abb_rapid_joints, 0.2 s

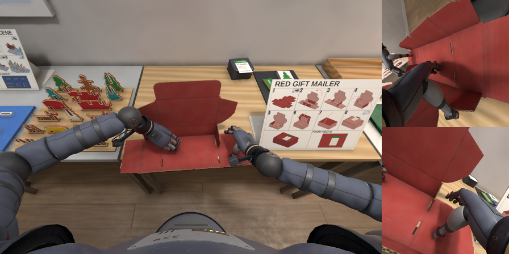R joints 21 56 -65 121 -11 -47 86, 449 -162 841, 27 24 -93, 95 8 29, 96, tips 15 -9 124, 21 103 125, 4 104 126, -12 103 122, -27 98 105. L joints 44 44 -69 104 67 -59 -91, 484 121 837, 59 -4 -80, 57 72 39, 96, tips 14 21 118, 16 -117 117, 4 -116 120, -12 -112 119, -28 -109 99. Torso joints 748. Base. Head 0 55. Camera 119 -1 1448, 57 0 -82, 0 -100 0
T_ROB_R: MoveAbsJ [21.1,56.4,-65.4,121.5,-11.1,-46.9,86.4], vmax, fine, tool0;
T_ROB_R: g_MoveTo 96.0;
T_ROB_R: Set_thumb [15.0,-8.7,124.1];
T_ROB_R: Set_index [20.9,103.3,125.0];
T_ROB_R: Set_middle [3.6,103.9,125.5];
T_ROB_R: Set_ring [-12.4,102.7,121.8];
T_ROB_R: Set_little [-26.8,98.1,105.5];
T_ROB_L: MoveAbsJ [44.3,43.8,-68.7,104.4,67.0,-58.7,-91.2], vmax, fine, tool0;
T_ROB_L: g_MoveTo 96.0;
T_ROB_L: Set_thumb [14.3,20.7,117.6];
T_ROB_L: Set_index [15.9,-116.8,116.9];
T_ROB_L: Set_middle [3.7,-116.1,119.9];
T_ROB_L: Set_ring [-12.2,-111.7,118.8];
T_ROB_L: Set_little [-28.3,-108.7,99.3];
Set_torso [748.2];
Set_base [0.0,0.0,0.0];
Set_head [0.0,55.5];

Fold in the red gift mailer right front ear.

T_ROB_R: MoveAbsJ [20.2,62.1,-64.3,121.2,-12.0,-40.9,90.3], vmax, fine, tool0;
T_ROB_R: Set_thumb [15.0,-9.0,124.3];
T_ROB_R: Set_index [20.8,102.8,125.6];
T_ROB_R: Set_middle [3.7,103.1,125.7];
T_ROB_R: Set_ring [-12.4,102.9,121.8];
T_ROB_R: Set_little [-27.4,101.3,103.7];
T_ROB_L: MoveAbsJ [44.0,43.2,-69.6,104.0,64.2,-58.8,-89.8], vmax, fine, tool0;
T_ROB_L: Set_thumb [15.5,20.7,117.7];
T_ROB_L: Set_index [21.1,-117.4,117.3];
T_ROB_L: Set_middle [4.5,-115.8,120.0];
T_ROB_L: Set_ring [-12.1,-111.6,118.9];
T_ROB_L: Set_little [-29.0,-108.7,99.1];
Set_torso [747.1];
